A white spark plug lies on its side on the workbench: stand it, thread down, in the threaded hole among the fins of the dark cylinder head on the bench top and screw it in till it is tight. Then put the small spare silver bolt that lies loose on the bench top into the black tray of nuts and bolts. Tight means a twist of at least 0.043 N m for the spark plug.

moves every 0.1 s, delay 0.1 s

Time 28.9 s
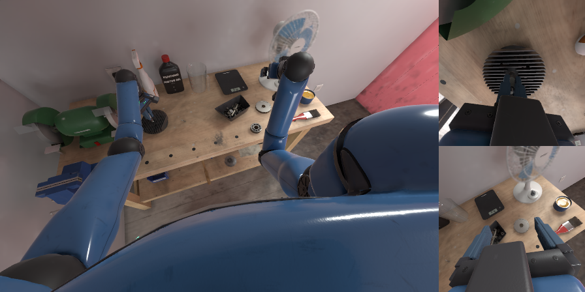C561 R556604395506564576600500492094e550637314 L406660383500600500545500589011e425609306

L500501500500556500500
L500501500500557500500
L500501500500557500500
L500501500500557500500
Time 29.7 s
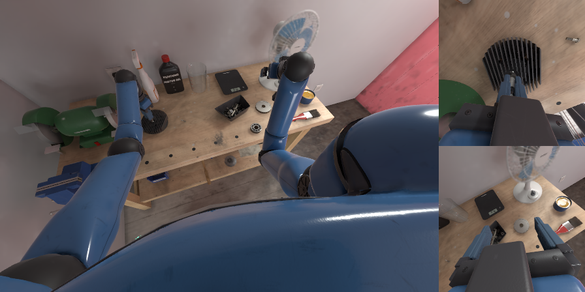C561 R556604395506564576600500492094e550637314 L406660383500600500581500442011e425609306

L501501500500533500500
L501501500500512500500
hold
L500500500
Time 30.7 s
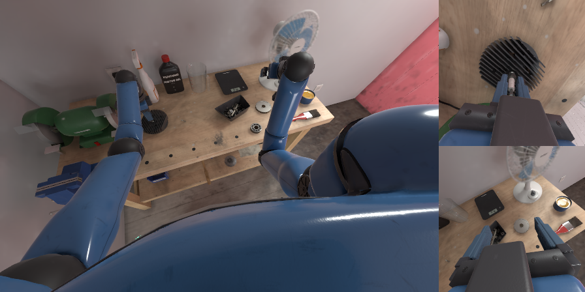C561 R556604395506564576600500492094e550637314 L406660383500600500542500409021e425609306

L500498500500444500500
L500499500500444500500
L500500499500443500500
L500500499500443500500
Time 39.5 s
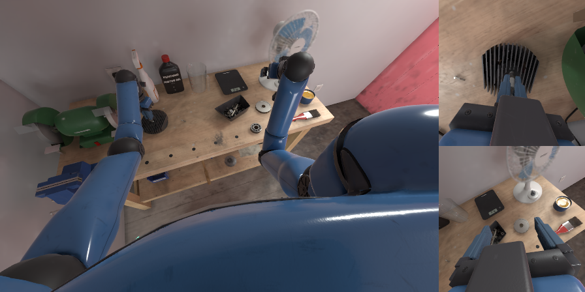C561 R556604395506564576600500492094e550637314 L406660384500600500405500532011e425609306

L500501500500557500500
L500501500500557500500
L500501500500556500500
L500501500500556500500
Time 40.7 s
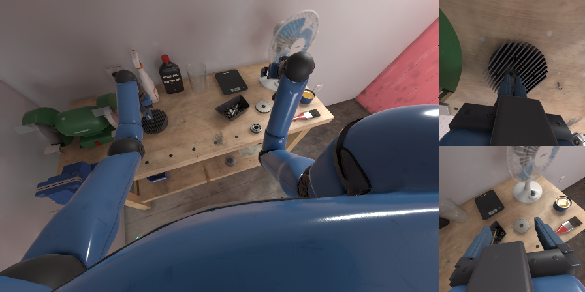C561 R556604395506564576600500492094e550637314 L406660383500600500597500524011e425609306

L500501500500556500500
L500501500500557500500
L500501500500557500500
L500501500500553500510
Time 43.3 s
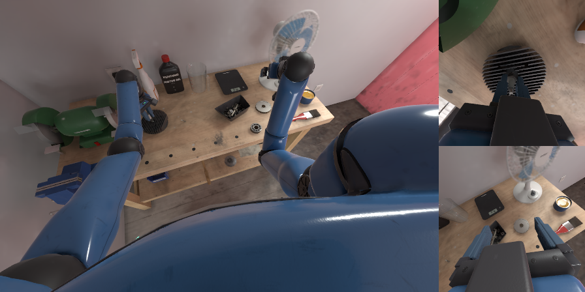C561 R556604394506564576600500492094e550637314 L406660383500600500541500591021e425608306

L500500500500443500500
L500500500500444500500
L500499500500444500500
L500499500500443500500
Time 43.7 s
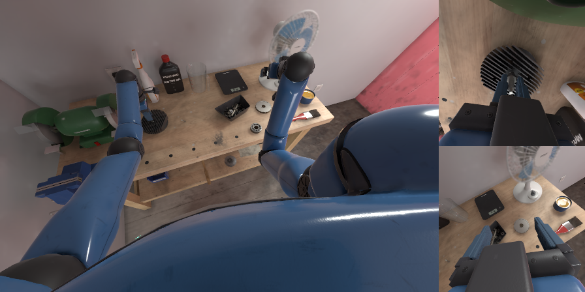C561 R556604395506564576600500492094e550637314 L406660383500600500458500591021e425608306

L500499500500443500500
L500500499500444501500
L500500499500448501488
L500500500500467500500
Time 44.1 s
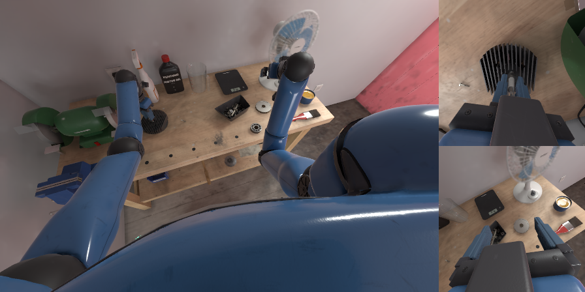C561 R556604394506564576600500492094e550637314 L406660383500600500404500527021e425608306

L500500500500488500500
hold
hold
hold
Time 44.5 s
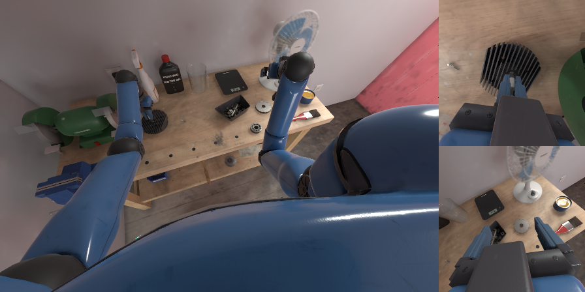C561 R556604395506564576600500492094e550637314 L406660383500600500400500498011e425609306

L500499500500500500497
L500499500500500500497
L500499500500500500497
L500499500500500500497
L500500500500504500497
L500500500500524500497
L500501500500545500497
L500501500500555500497
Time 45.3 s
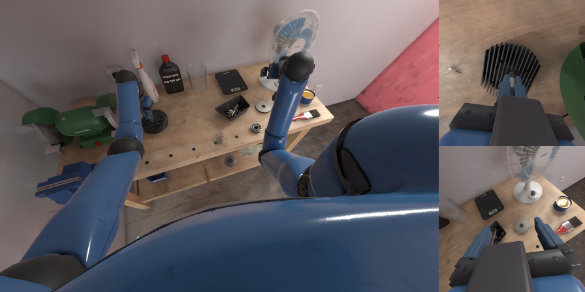C561 R556604395506564576600500492094e550637314 L406660383500600500401500513011e425608306

L500501500500557500497
L500501500500556499497
L500501500500556499497
L500501500500557500504
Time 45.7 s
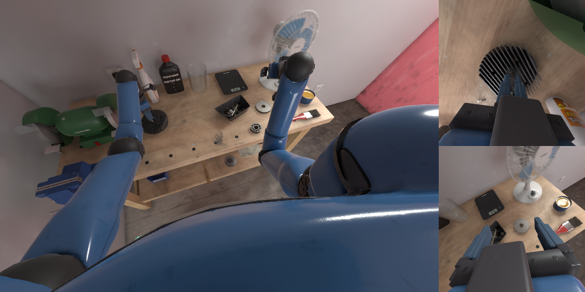C561 R556604395506564576600500492094e550637314 L406660384500600500444500583011e425608306

L500501500500557500500
L500501500500556500500
L500501500500556500500
L500501500500557500500
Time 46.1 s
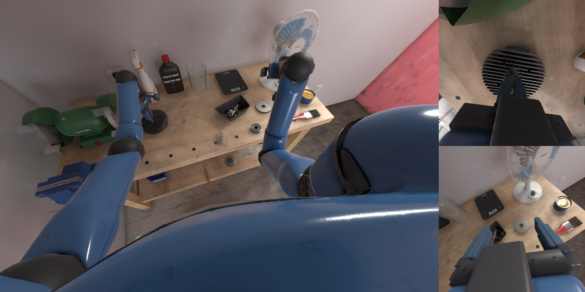C561 R556604395506564576600500492094e550637314 L406660384500600500526500597011e425609306

L500501500500557500500
L500501500500556500500
L500501500500556500500
L500501500500557500500
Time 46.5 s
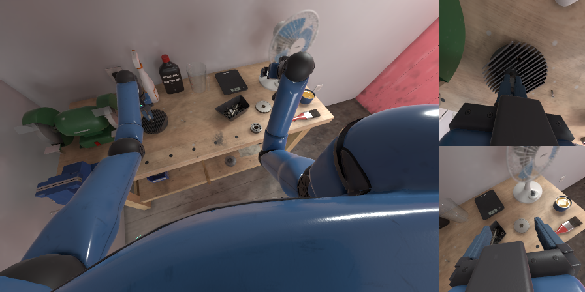C561 R556604395506564576600500492094e550637314 L406660383500600500590500543011e425609306

L500501500500557500500
L500501500500556500500
L500501500500556500500
L500501500500556500500
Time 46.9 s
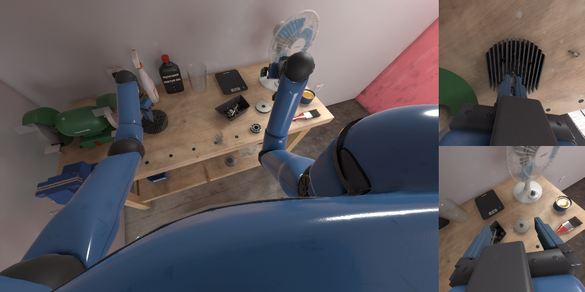C561 R556604395506564576600500492094e550637314 L406660383500600500592500460011e425609306

L500501500500553500510
L501501500500533500500
L501501500500512500500
hold
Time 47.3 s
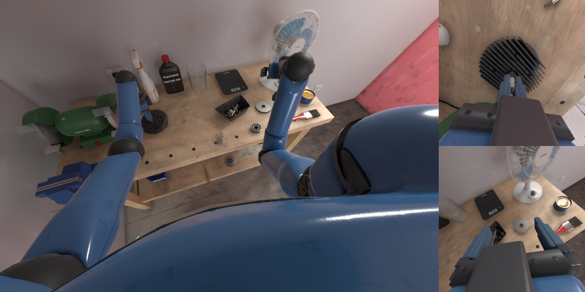C561 R556604395506564576600500492094e550637314 L406660383500600500544500410011e425609306

hold
hold
hold
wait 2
L499499500500476500500
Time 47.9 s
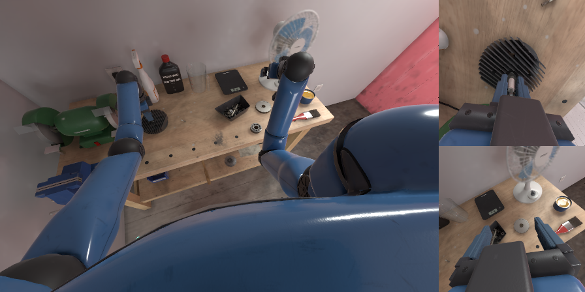C561 R556604394506564576600500492094e550637314 L406661383500600500542500409021e425609306

L500498500500452500500
L500498500500444500500
L500499499500444500500
L500500499500444500500
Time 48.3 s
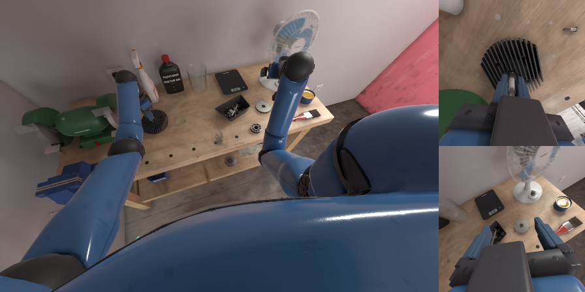C561 R556604394506564576600500492094e550637314 L406660383500600500584500446021e425609306

L500500500500444500500
L500500500500443500500
L500500500500443500500
L500500500500444500500
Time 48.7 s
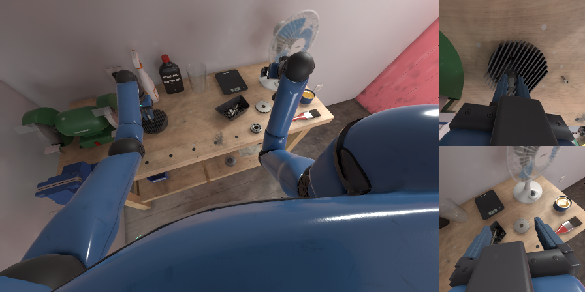C561 R556604395506564576600500492094e550637314 L406660383500600500596500529021e425609306

L500499500500444500500
L500499500500443500500
L500499499500443500500
L500500499500444500500
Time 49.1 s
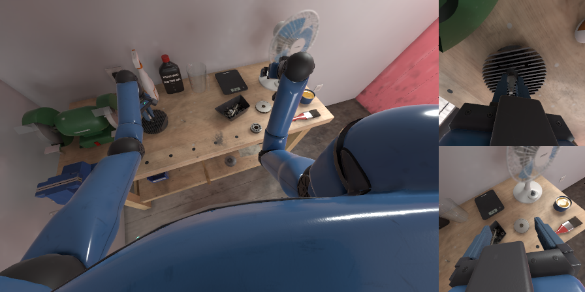C561 R556604394506564576600500492094e550637314 L406660383500600500541500591021e425608306

L500500500500444500500
L500500500501443500500
L500499500501443500500
L500500500500444500500
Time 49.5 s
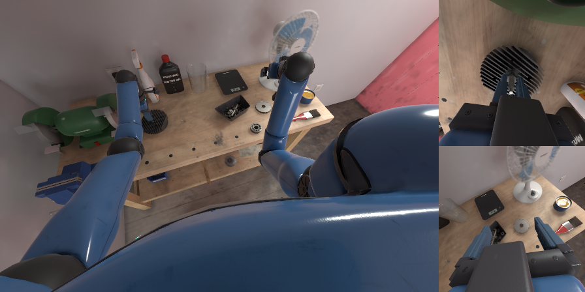C561 R556604395506564576600500492094e550637314 L406660383500600500457500590021e425609306

L500499500500444500500
L500500499500444500500
L500500499500447500487
L500500500500467500500
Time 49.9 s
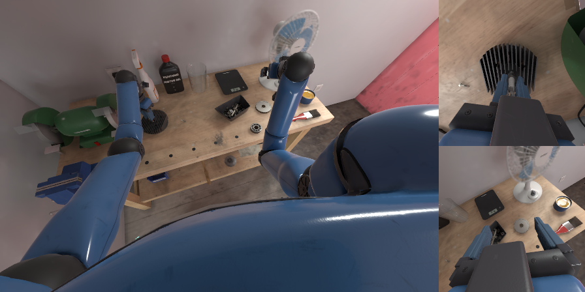C561 R556604395506564576600500492094e550637314 L406660383500600500404500527021e425609306

L500499500500488500500
hold
hold
hold
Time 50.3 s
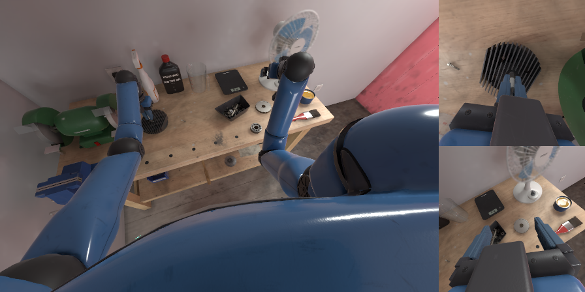C561 R556604395506564576600500492094e550637314 L406660383500600500400500497011e425609306

L500499500500501500497
hold
L500499500500500500500
hold
L500500500500504500500
L500500500500524500500
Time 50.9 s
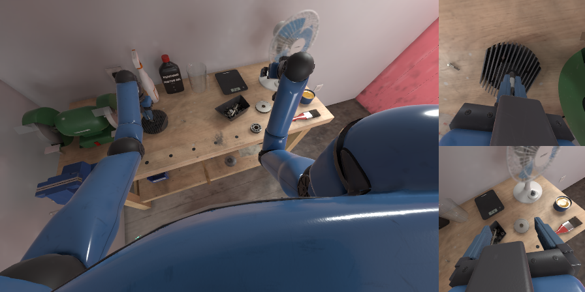C561 R556604394506564576600500492094e550637314 L406660383500600500400500498011e425609306

L500501500500545500500
L500501500500554500500
L500501500500556500500
L500501500500557500500
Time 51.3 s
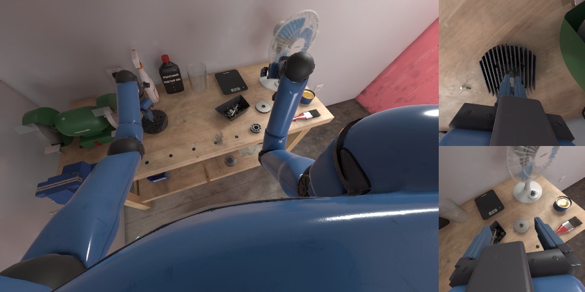C561 R556604395506564576600500492094e550637314 L406660384500600500414500552011e425608306

L500501500500557500500
L500501500500556500500
L500501500500556500500
L500501500500557500500
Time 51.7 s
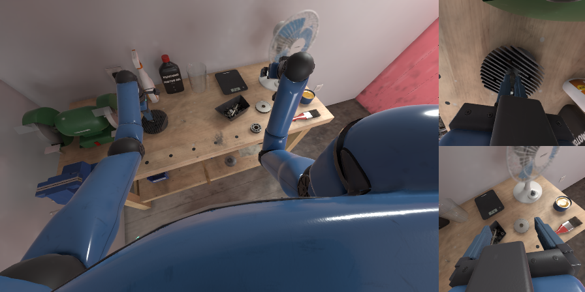C561 R556604395506564576600500492094e550637314 L406661384500600500483500599011e425609306

L500501500500557500500
L500501500500556500500
L500501500500556500500
L500501500500557500500
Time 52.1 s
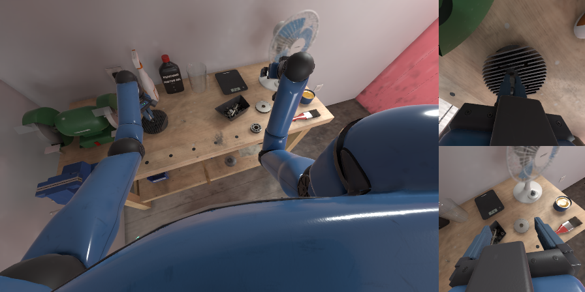C561 R556604395506564576600500492094e550637314 L406661383500600500564500577011e425609306

L500501500500557500500
L500501500500557500500
L500501500500556500500
L500501500500556500500
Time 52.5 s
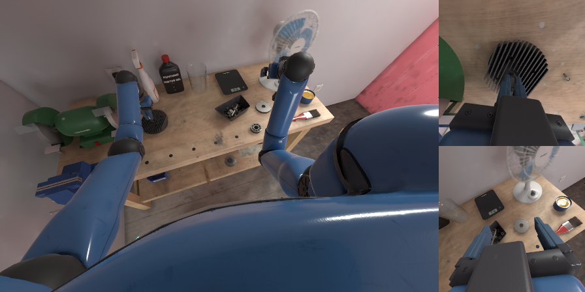C561 R556604395506564576600500492094e550637314 L406661383500600500600500502011e425609306

L500501500500557500500
L500501500500557500500
L500501500500553500510
L501501500500533500500
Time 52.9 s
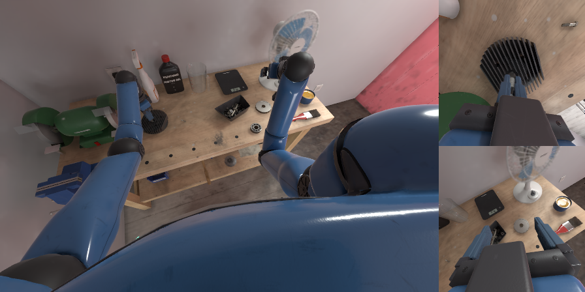C561 R556604395506564576600500492094e550637314 L406661383500600500567500425011e425609306

hold
hold
L500500500500500500500
hold
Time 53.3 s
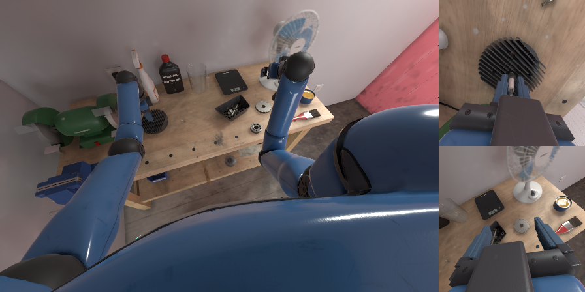C561 R556604395506564576600500492094e550637314 L406661383500600500542500409021e425609306

hold
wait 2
L500499500500476500500
L500498500500452500500
L500498500500444500500
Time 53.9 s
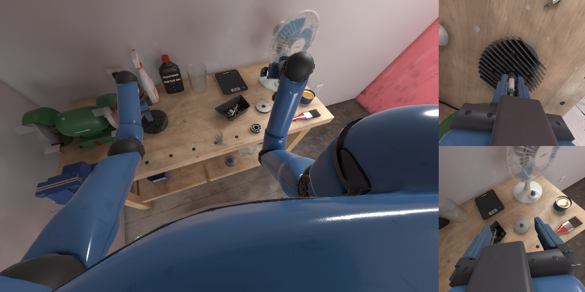C561 R556604395506564576600500492094e550637314 L406661383500600500555500416021e425609306

L500499500500444500500
L500500500500443500500
L500500499500443500500
L500499499500444500500
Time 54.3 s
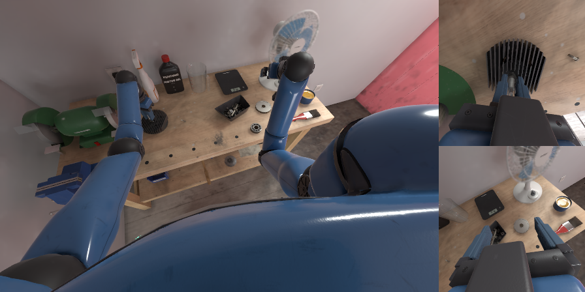C561 R556604395506564576600500492094e550637314 L406661384500600500599500486021e425609306

L500500500500444500500
L500500500500443500500
L500500500500443500500
L500499500500444500500
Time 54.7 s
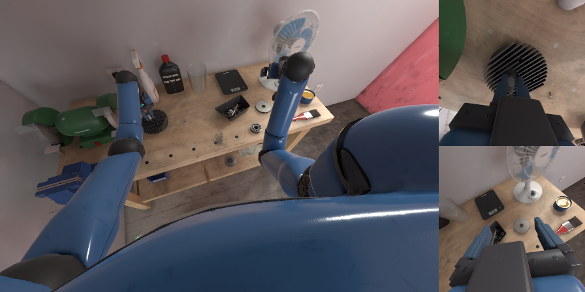C561 R556604395506564576600500492094e550637314 L406661383500600500575500566021e425609306

L500499500500444500500
L500499499500443500500
L500500499500443500500
L500500500500443500500
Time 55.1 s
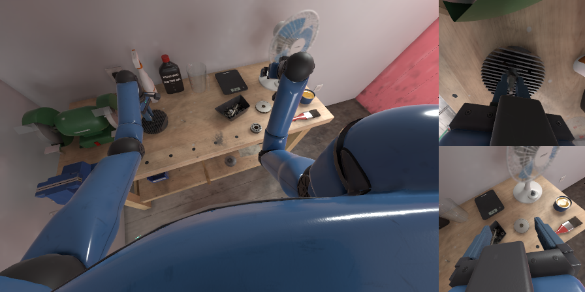C561 R556604394506564576600500492094e550637314 L406660383500600500499500600021e425609306

L500500500500444500500
L500499500500444500500
L500500499500443500500
L500500500500443500500
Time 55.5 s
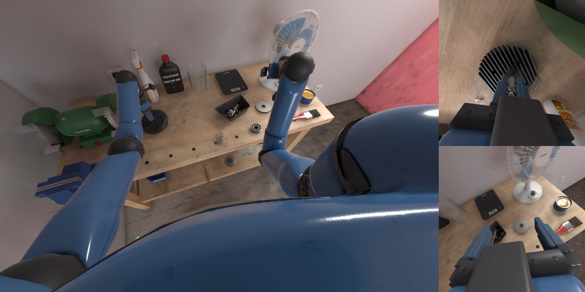C561 R556604395506564576600500492094e550637314 L406661383500600500424500565021e425608306

L500500500500448500488
L500499500500468501500
L500499499500488501500
hold
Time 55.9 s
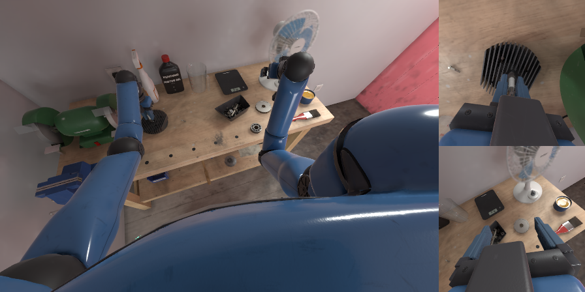C561 R556604394506564576600500492094e550637314 L406661383500600500400500500021e425608306

L500500500
hold
hold
L500500500500500500497
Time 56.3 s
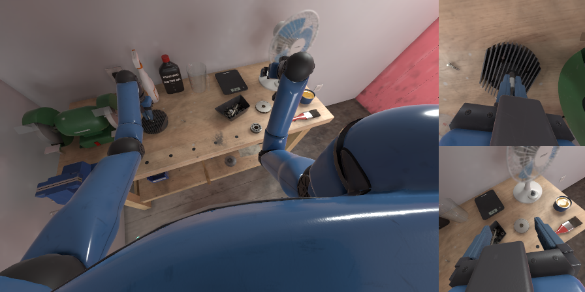C561 R556604394506564576600500492094e550637314 L406661383500600500400500498011e425608306

L500500500500500500497
L500500500500500500497
L500500500500500500497
L500500500500500500497
L500500500500513500497
L500501500500536500497
L500502500500551500497
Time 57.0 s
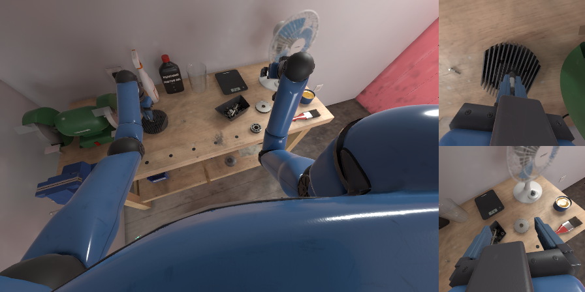C561 R556604395506564576600500492094e550637314 L406661383500600500401500513011e425608306

L500502500500556499497
L500502500500557499497
L500502500500556500504
L500502500500557500500
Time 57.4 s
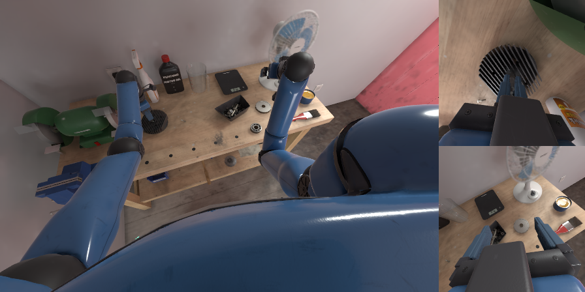C561 R556604395506564576600500492094e550637314 L406661384500600500444500583011e425608306

L500502500500557500500
L500502500500556500500
L500502500500556500500
L500502500500557499500
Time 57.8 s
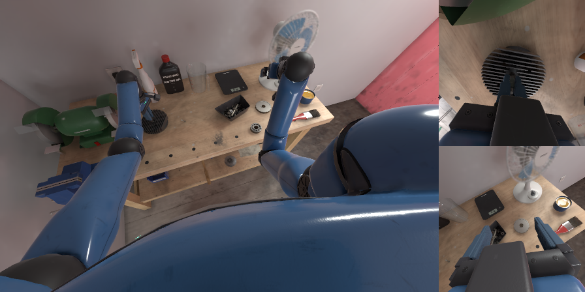C561 R556604395506564576600500492094e550637314 L406661384500600500526500597011e425609306

L500502500500557500500
L500502500500557500500
L500502500500557500500
L500502500500556500500
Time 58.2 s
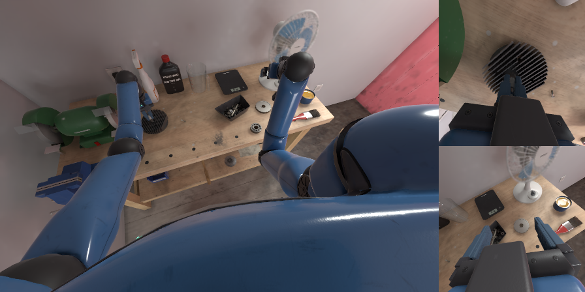C561 R556604395506564576600500492094e550637314 L406661384500600500590500543011e425609306

L500502500499556500500
L500502500500557500500
L500502500500557500500
L500502500500557500500
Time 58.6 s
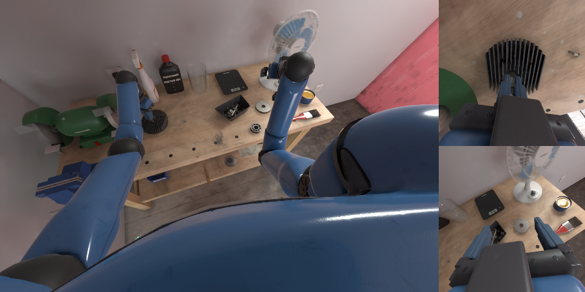C561 R556604395506564576600500492094e550637314 L406661384500600500592500460011e425609306

L500502500500557500500
L500502500500544500510
L500502500500521500500
hold
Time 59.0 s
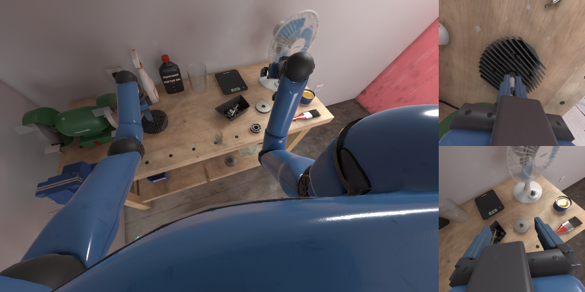C561 R556604395506564576600500492094e550637314 L406661384500600500544500410011e425609306

L500502500500501500500
hold
hold
hold
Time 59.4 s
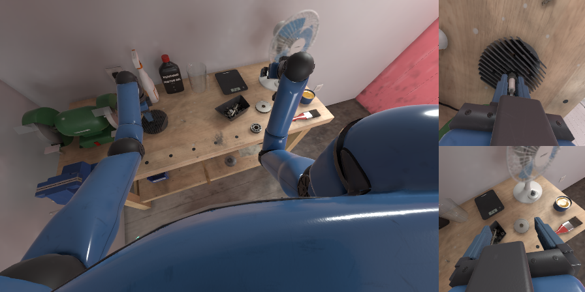C561 R556604395506564576600500492094e550637314 L406661383500600500542500409021e425609306

hold
hold
L500499500
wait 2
L501499500500476500500
L500498500500452500500
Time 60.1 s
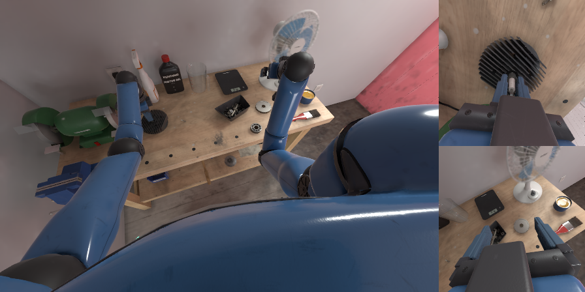C561 R556604394506564576600500492094e550637314 L406661383500600500542500409021e425609306

L500499499500444500500
L500499499500444500500
L500500500500443500500
L500500500500443500500
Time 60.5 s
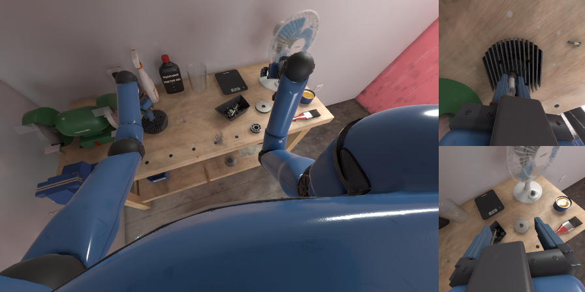C561 R556604395506564576600500492094e550637314 L406661383500600500594500465021e425609306

L500500500500443500500
L500499500500444500500
L500499500500444500500
L500500499500443500500
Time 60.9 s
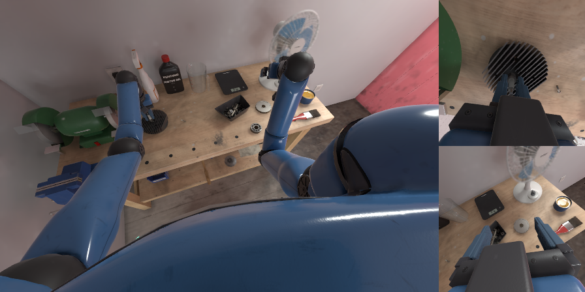C561 R556604394506564576600500492094e550637314 L406661384500600500588500548021e425609306

L500500499500443500500
L500500500500444500500
L500499500500444500500
L500499500500443500500
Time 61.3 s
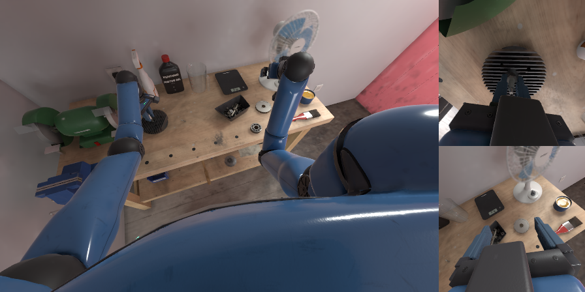C561 R556604394506564576600500492094e550637314 L406661383500600500521500598021e425608306

L500500500500443500500
L500500499500444500500
L500500499500444500500
L500500500500443500500
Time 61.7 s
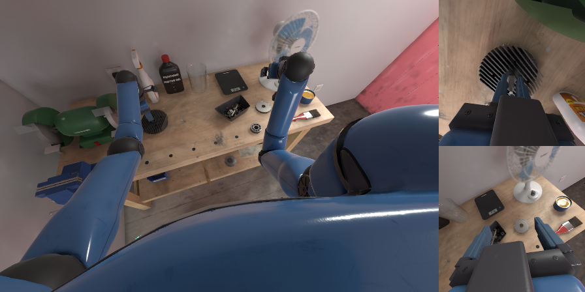C561 R556604395506564576600500492094e550637314 L406661383500600499440501580021e425608306

L500499500500443501500
L500499500500447501487
L501500500500468500500
L501500500500489500500
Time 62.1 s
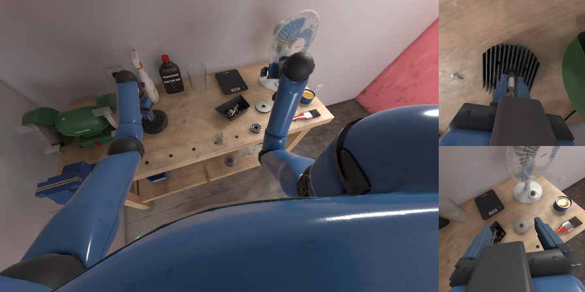C561 R556604395506564576600500492094e550637314 L406661383500600500400500508021e425608306

L500499500500498500500
hold
L500500499
hold
